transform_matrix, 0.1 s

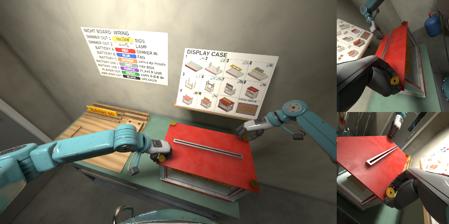R 433 -381 291, -1 -1 -100, 25 97 -1, 24, tips 15 25 124, 21 66 125, 4 63 126. L 326 29 293, 0 1 -100, -37 93 1, 23, tips 15 -27 124, 21 -66 125, 4 -64 125. Base. Head 0 45. Camera 97 1 804, 71 0 -70, 0 -100 0
right matrix: -0.969 0.248 -0.008 0.433 0.248 0.969 -0.011 -0.381 0.005 -0.012 -1.000 0.291; gripper: 0.024; thumb: 0.015 0.025 0.124; index: 0.021 0.066 0.125; middle: 0.004 0.063 0.126
left matrix: -0.929 -0.371 -0.001 0.326 -0.371 0.929 0.009 0.029 -0.002 0.009 -1.000 0.293; gripper: 0.023; thumb: 0.015 -0.027 0.124; index: 0.021 -0.066 0.125; middle: 0.004 -0.064 0.125
base: 0.000 0.000 0.000
head: 0.001 0.780

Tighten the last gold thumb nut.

right matrix: -0.754 0.657 -0.001 0.433 0.657 0.754 -0.004 -0.383 -0.001 -0.004 -1.000 0.292; gripper: 0.008; thumb: 0.017 0.038 0.121; index: 0.020 0.057 0.123; middle: 0.005 0.057 0.123
left matrix: -0.998 0.069 0.003 0.325 0.069 0.998 0.004 0.029 -0.002 0.004 -1.000 0.293; gripper: 0.008; thumb: 0.016 -0.043 0.120; index: 0.021 -0.057 0.123; middle: 0.005 -0.060 0.123
head: 0.003 0.779
